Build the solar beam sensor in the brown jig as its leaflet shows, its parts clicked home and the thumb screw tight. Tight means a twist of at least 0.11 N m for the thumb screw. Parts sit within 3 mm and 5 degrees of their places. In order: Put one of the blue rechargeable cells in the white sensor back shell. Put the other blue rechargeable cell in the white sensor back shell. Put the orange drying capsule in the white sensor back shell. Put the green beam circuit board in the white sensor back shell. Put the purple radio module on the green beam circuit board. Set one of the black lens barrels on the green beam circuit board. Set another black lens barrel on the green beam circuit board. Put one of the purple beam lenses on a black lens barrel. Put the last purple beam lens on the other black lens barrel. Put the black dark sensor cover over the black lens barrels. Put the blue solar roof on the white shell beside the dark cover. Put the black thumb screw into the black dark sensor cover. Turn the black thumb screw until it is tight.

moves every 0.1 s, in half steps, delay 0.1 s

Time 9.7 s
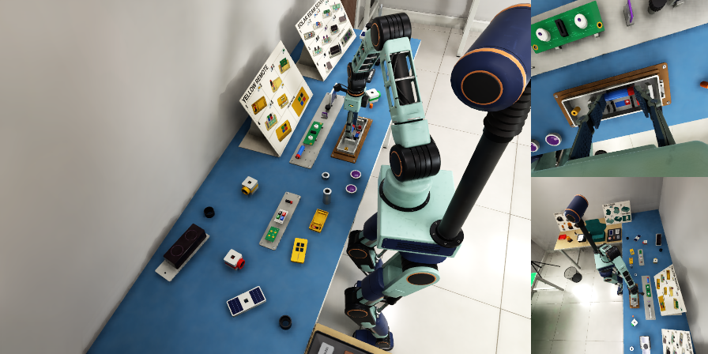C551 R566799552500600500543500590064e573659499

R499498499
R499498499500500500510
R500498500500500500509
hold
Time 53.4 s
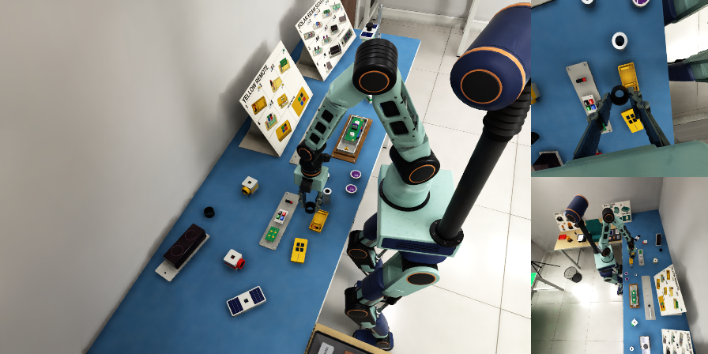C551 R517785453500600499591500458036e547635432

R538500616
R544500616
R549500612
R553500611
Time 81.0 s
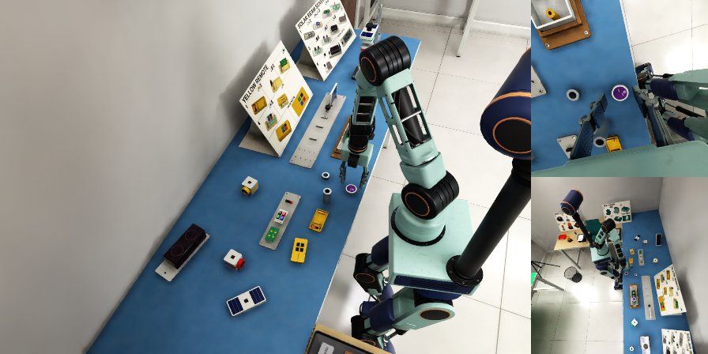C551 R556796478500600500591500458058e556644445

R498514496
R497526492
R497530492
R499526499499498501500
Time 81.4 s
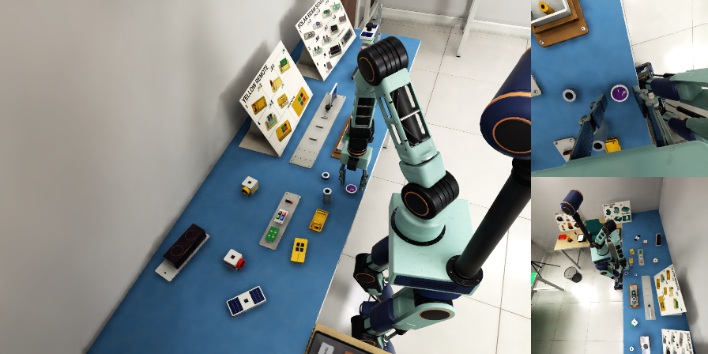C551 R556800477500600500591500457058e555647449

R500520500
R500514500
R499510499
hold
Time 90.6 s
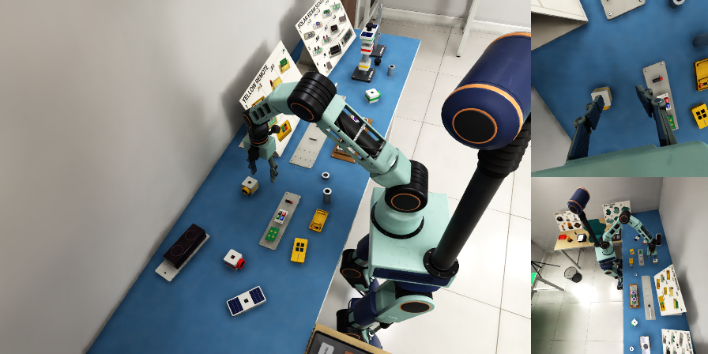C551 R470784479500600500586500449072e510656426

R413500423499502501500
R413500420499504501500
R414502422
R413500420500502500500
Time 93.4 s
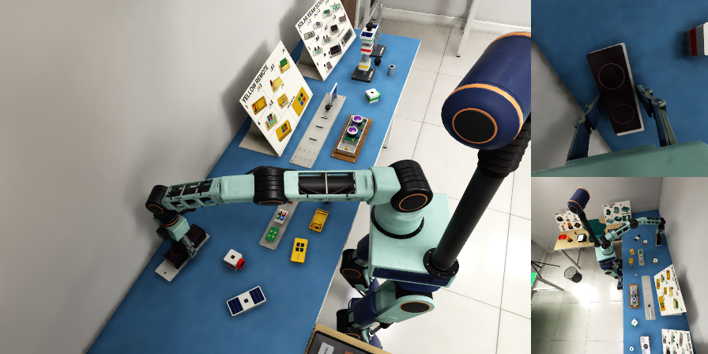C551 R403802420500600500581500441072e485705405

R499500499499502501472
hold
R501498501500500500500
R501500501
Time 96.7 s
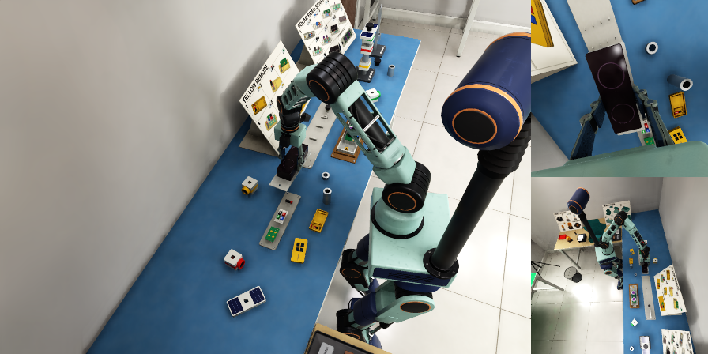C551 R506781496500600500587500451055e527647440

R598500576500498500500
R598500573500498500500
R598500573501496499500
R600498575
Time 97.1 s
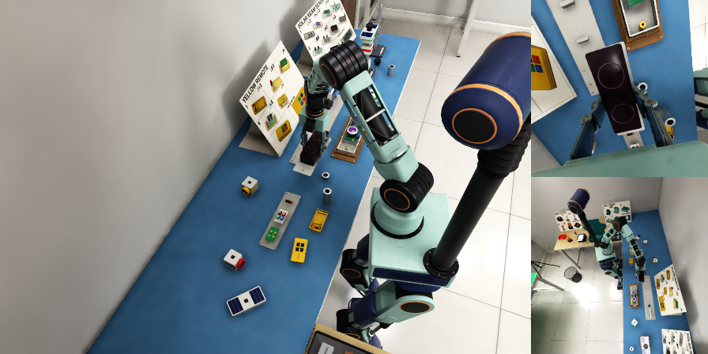C551 R525781510499600499588500453055e533648449

R597500572501498499500
R598498576501498499500
R597498575500498500500
R598500573500496500500
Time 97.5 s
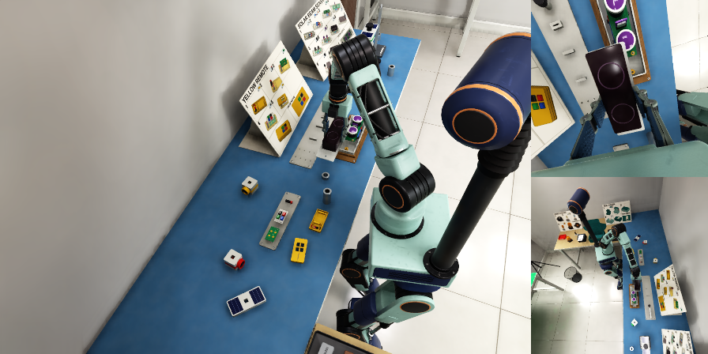C551 R550781528500600499589500455055e544653464

R597500572
R585500564503498500500
R569502552503498500500
R551506539
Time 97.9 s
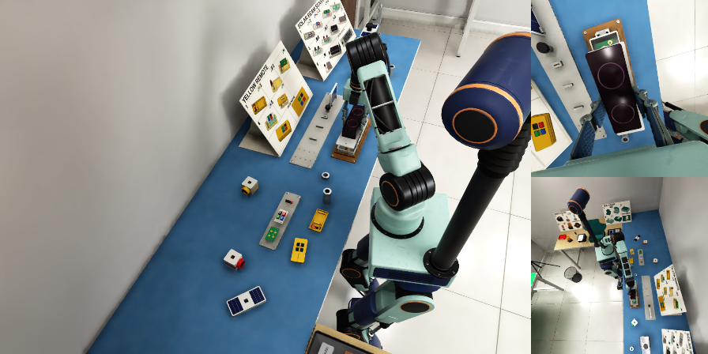C551 R569782542499600499590500457055e553659474

R532508524
R513506512501500499500
hold
R500498500
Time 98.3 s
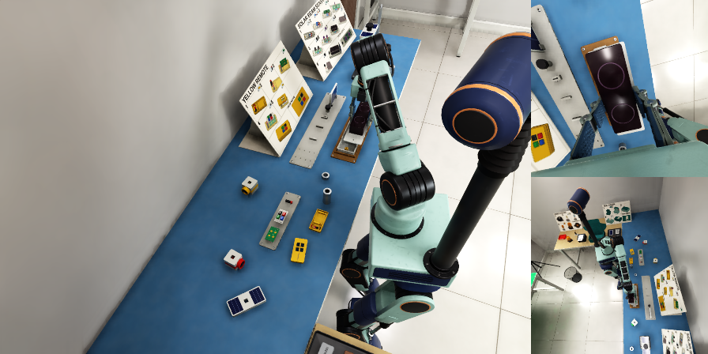C551 R573783545500600500590500457055e555661477

hold
hold
hold
R479508508
R462516514500498500500
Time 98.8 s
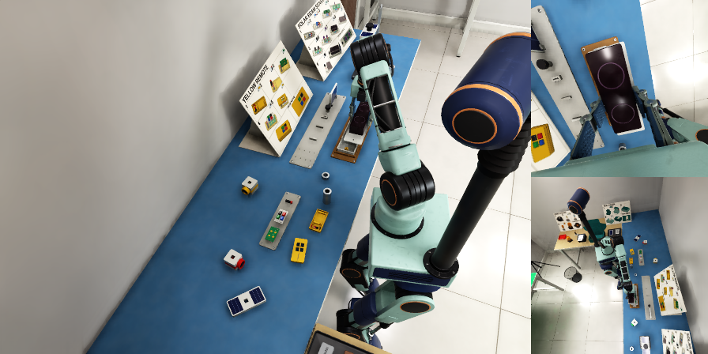C551 R573783545500600500590500457055e555661477

R471528511
R490534505
R501538501
R503536500
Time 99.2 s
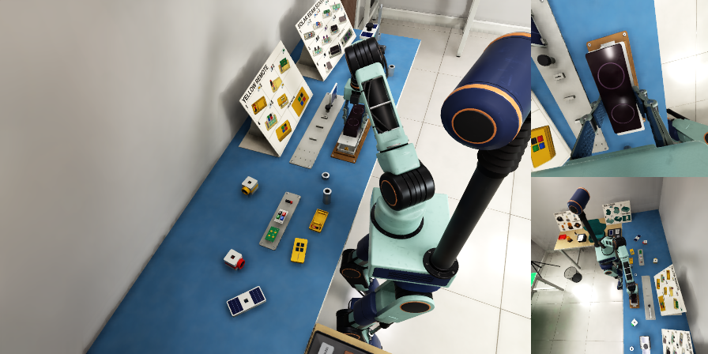C551 R568790548500600500591500458055e552667480

R500528500
R499522499
R500518500
R500518500
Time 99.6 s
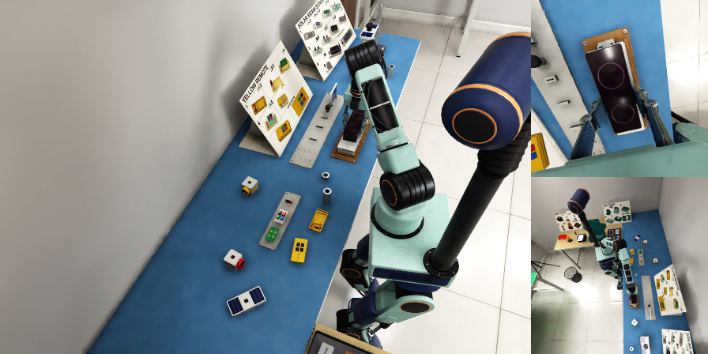C551 R568796548500600500591500458055e553669482

R500518500
R500524500
R501526499
hold
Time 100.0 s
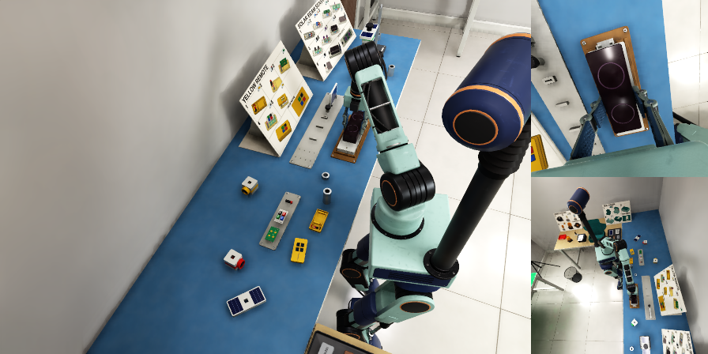C551 R568796548500600500591500458055e553670483

hold
R501512499
R501504499500500500510
R501502499500500500509
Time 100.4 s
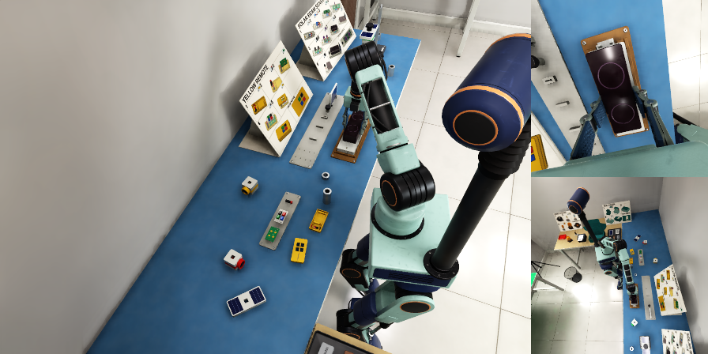C551 R568796548500600500591500458055e553669482

hold
hold
hold
hold
hold
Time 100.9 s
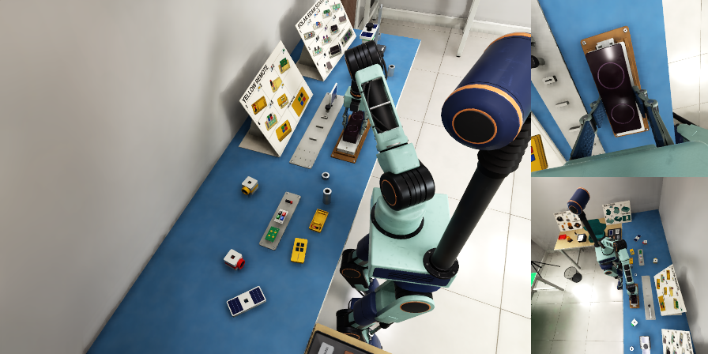C551 R568797547500600500591500458063e553669482

hold
R499496501
R500476500
R500456500
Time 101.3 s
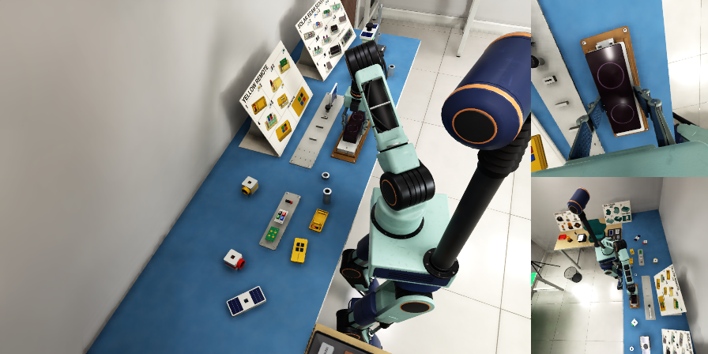C551 R568795547500600500591500458064e553668481

R500448500
R496448502499500499472
R482446505
R468448511500500500500
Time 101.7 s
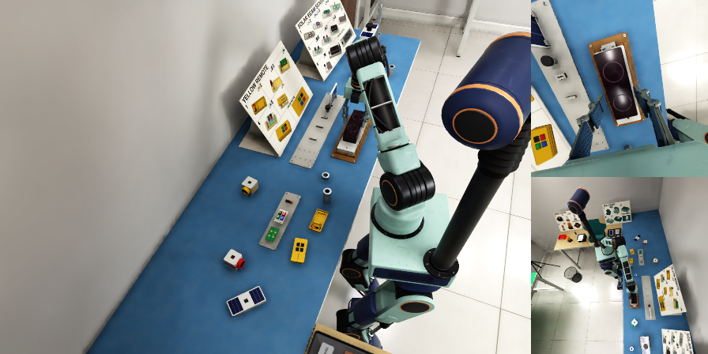C551 R566783548500600500591500458053e552663477

R464474513
R471500511
R483510506
hold
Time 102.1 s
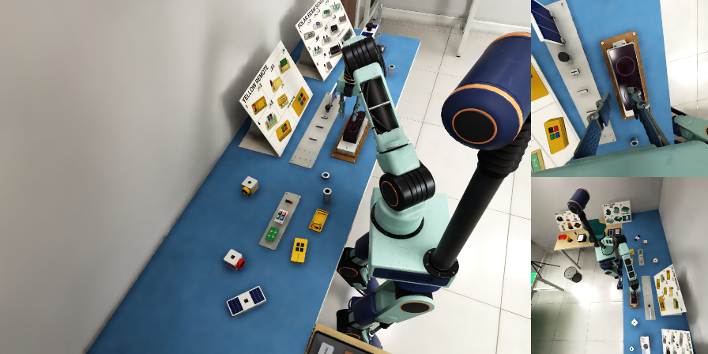C551 R560780550500600500591500458036e549663477

hold
R500500500
hold
B498497500
B495492500
B492486500
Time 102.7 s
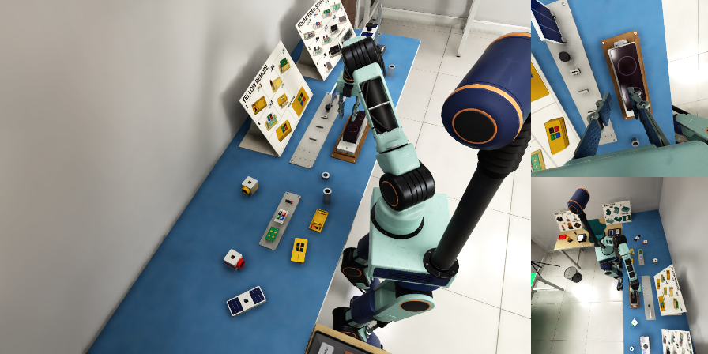C551 R561780551500600500591500458036e551663478

B489480500
B487475500
B484471500
B483468500
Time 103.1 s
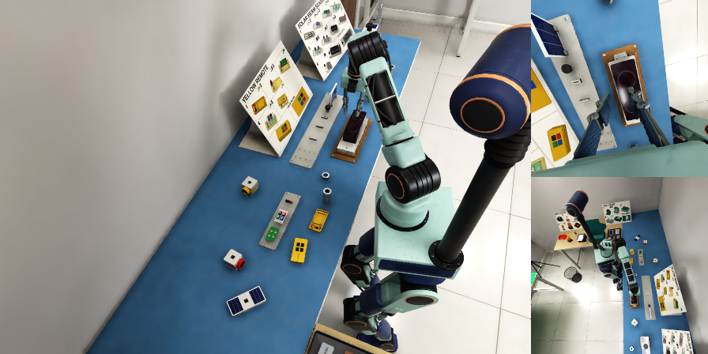C551 R567780558500600500591500458036e556663484

B481466500
B481465500
B481465500
B481466500
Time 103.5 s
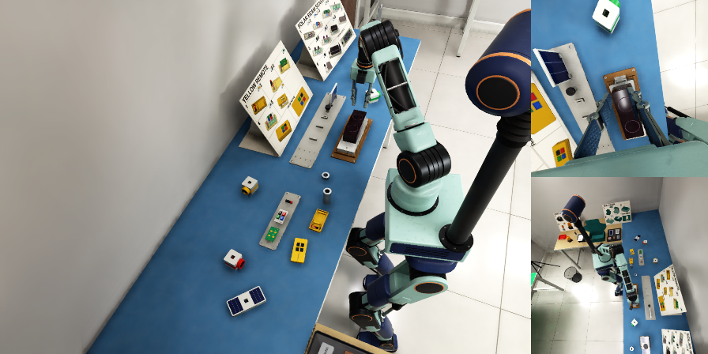C551 R579780572500600500591500458036e569663500

B482467500
B484470500
B486474500
B488479500
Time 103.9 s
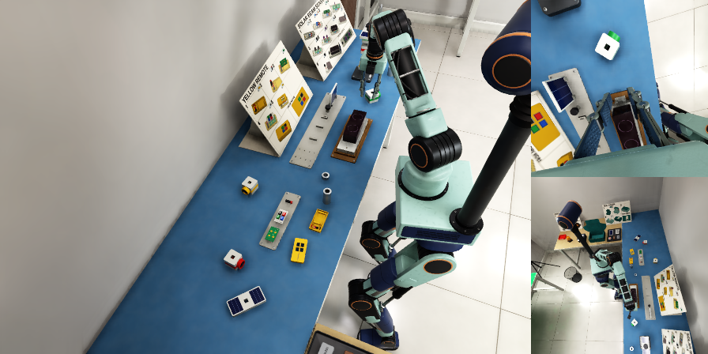C551 R589780584500600500591500458036e579663512

B491484500
B494490500
B498496500
hold
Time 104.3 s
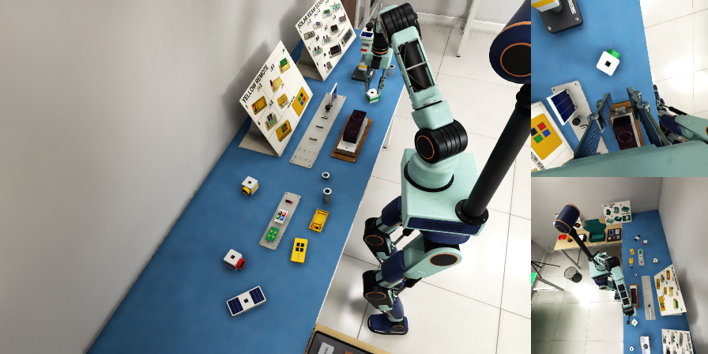C551 R594780590500600500591500458036e583663516

hold
hold
hold
R479490508
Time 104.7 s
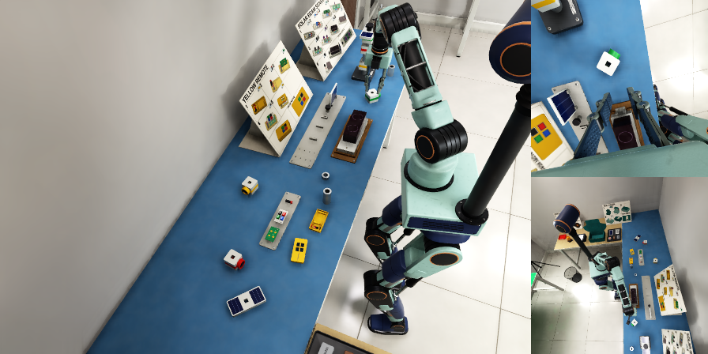C551 R593780590500600500591500458036e582663516

R453482519
R424486530
R404496537
R396502540
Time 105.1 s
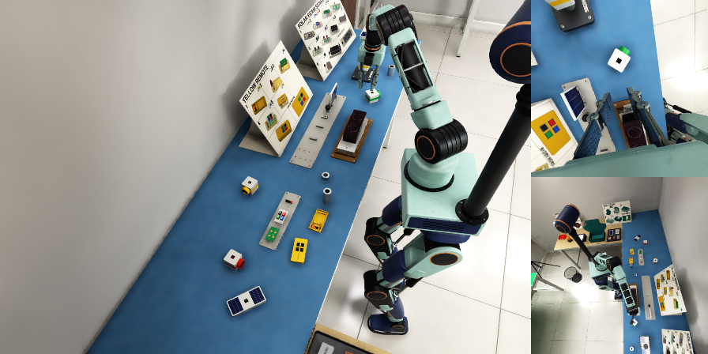C551 R581778595500600500591500458036e576668517

R394502542
R410502537
R424502530501502501500
R447506522
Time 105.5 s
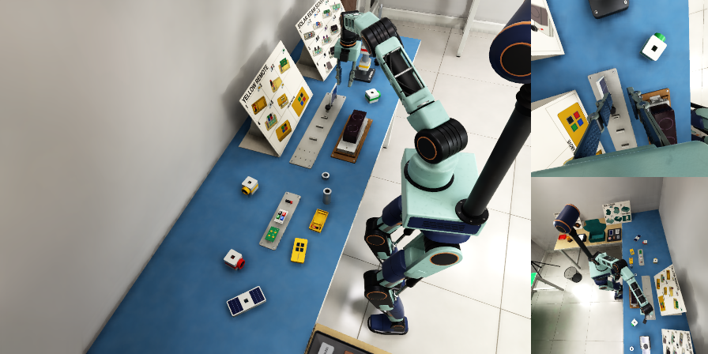C551 R560778603501600500591499458036e570680521

R465510514
R483506506
hold
hold
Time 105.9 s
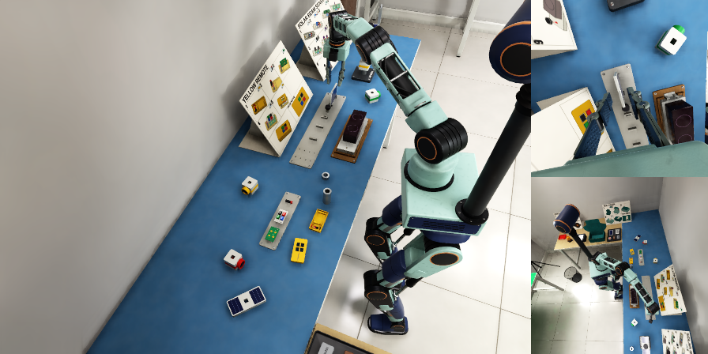C551 R554779606500600500590500457036e569684523

hold
hold
R500518497500500500490
R497534494497500500500
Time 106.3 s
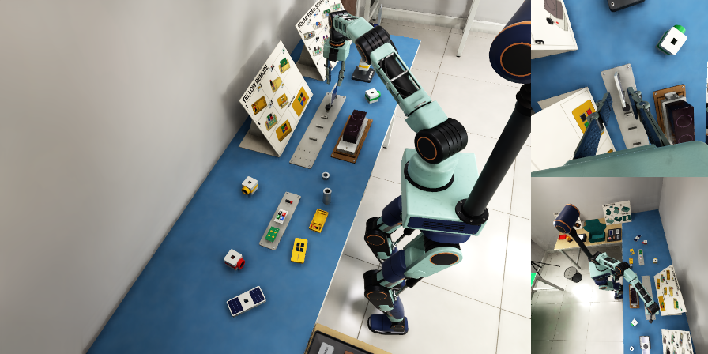C551 R554779606500600501590500457036e568685523

R497538494
R499528499500498500500
R500520500
R500516500
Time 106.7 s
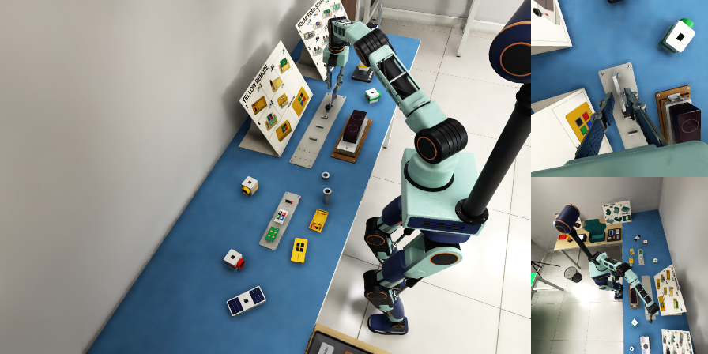C551 R553786605500600499591500458026e568688524

R500510500
hold
hold
R500500500500500500474
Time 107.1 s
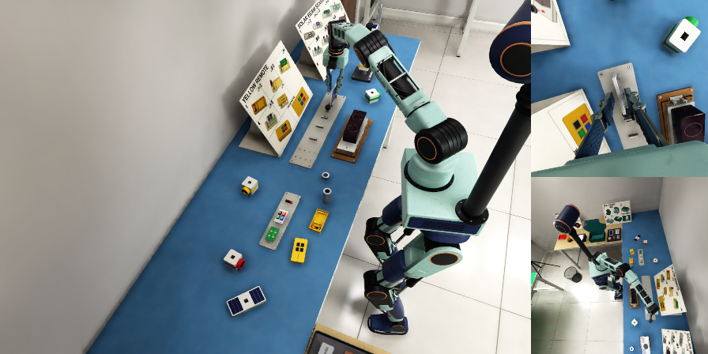C551 R553788605500600499591500458026e568689524

hold
hold
hold
hold
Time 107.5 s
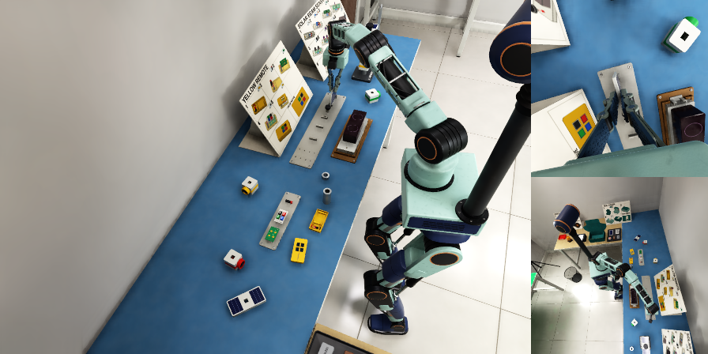C551 R553788605500600499591500458006e568689524

hold
hold
hold
R500472500
R501446499500496500500
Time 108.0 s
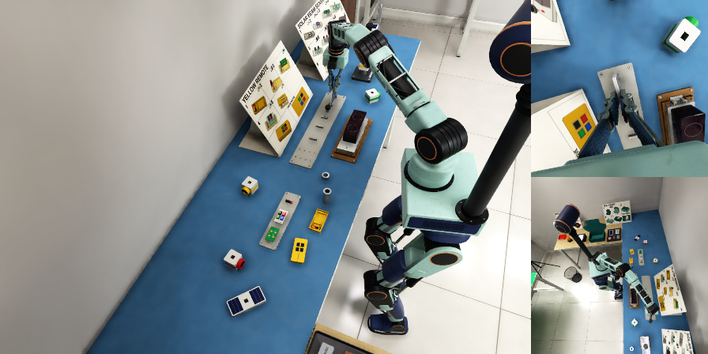C551 R553788605500600499591500458006e568689524

R512438484500476500500
R527452468500450500500
R540468453500430500500
R552484440499416499500
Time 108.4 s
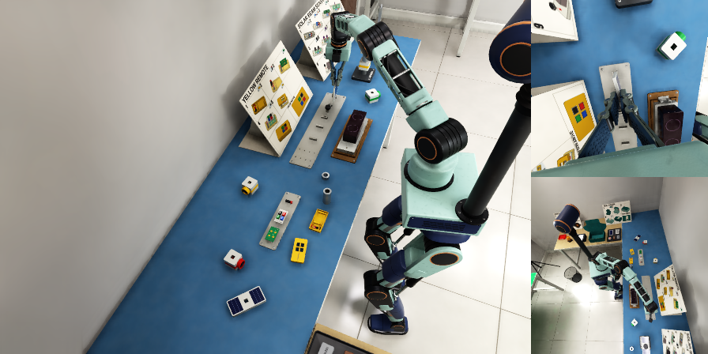C551 R557776601500600500599500483006e571673518

R555496434499410499500
R555498434499410499500
R555500434499410499500
R555502437499412499500
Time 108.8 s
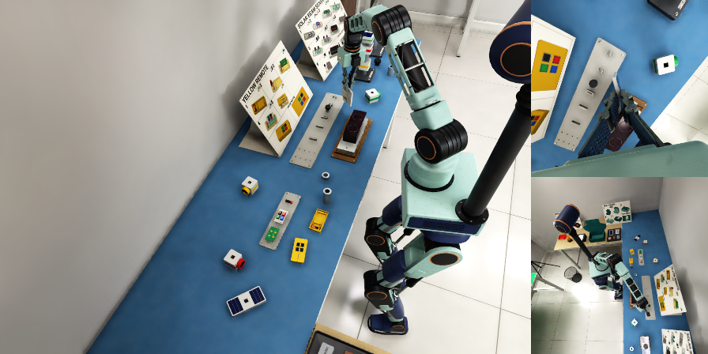C551 R569775586500600500588500548006e580658511

R550504443499420499500
R540508453499434499500
R525514469499456499500
R515518481499474499500
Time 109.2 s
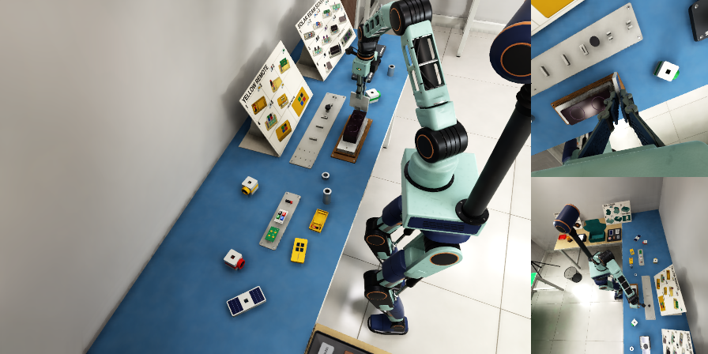C551 R578776575500600501553500585006e587652507

R505512491499488499500
hold
R500500500500500500500
hold
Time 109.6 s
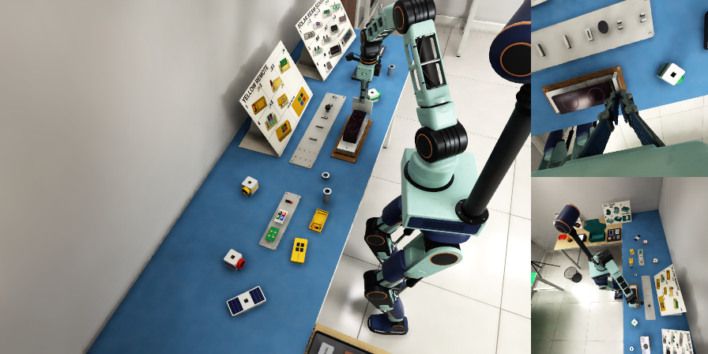C551 R579779573501600500542500591006e589651507

hold
R501506501
R500514503
R500516503501500501500
R501514501
R501510499
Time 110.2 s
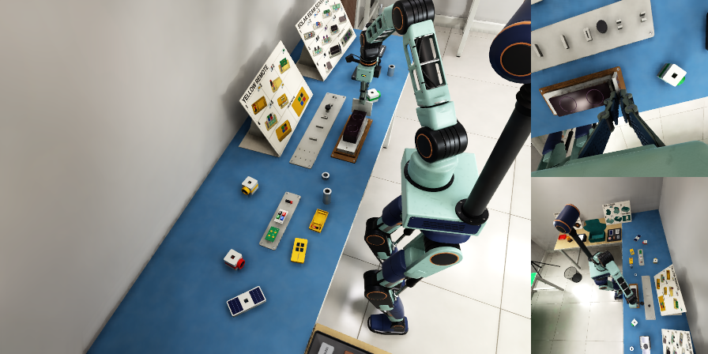C551 R580782573500600500542500591006e589653508

R499508499
R498504496
R497502494
R500502497
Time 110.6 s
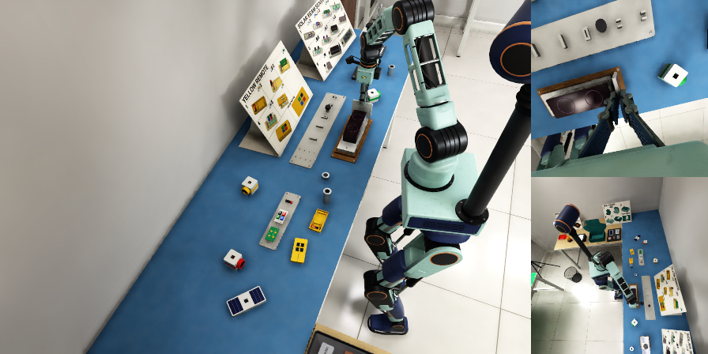C551 R580783573500600501542499591006e589653508

R500504503
R502502504
R501502501500500500500
R500502500
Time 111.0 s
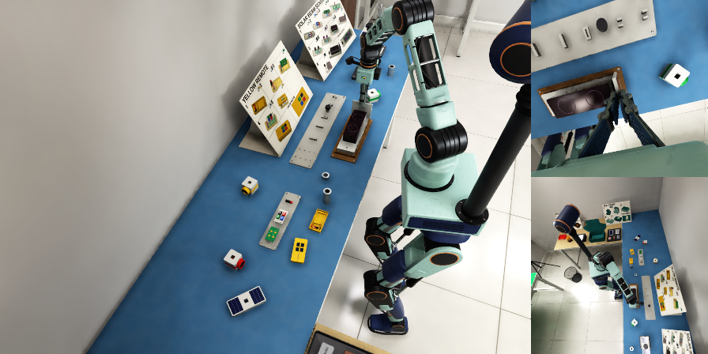C551 R580783573500600500542500591006e589653509

hold
hold
hold
R501502501
R501506501
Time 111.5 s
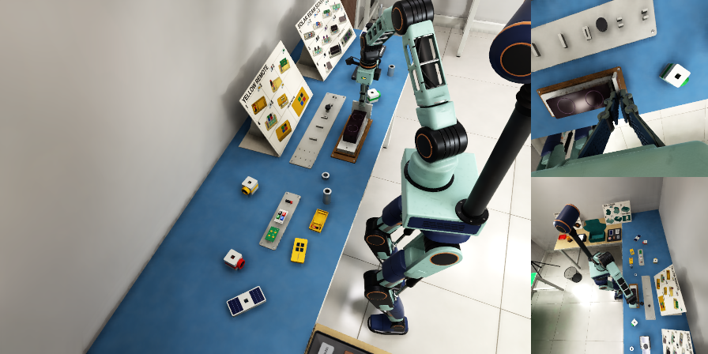C551 R579784573500600500542500591006e589654509

R500512503
R500514503
R500514500
R500514497
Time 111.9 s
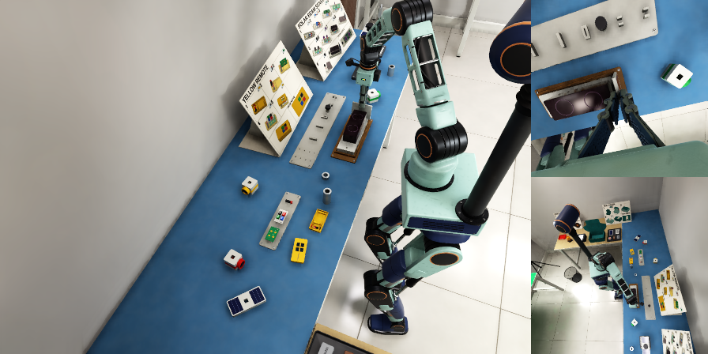C551 R579786573500600499542501591006e589655511

R499510499
hold
hold
R500502500
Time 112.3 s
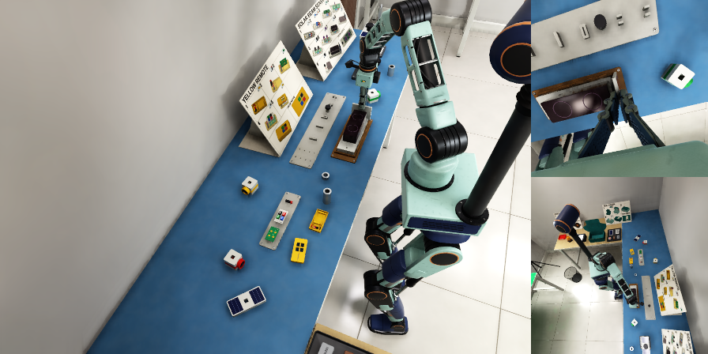C551 R579787573500600500542500591006e588655511

R500500500500500500514
hold
hold
hold
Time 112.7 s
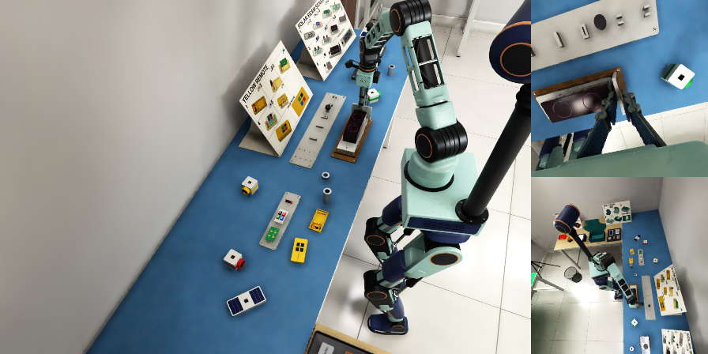C551 R579787573500600500542500591020e588655511

R500496500
R500480500
R494464500500498500524
R468472511500488500500
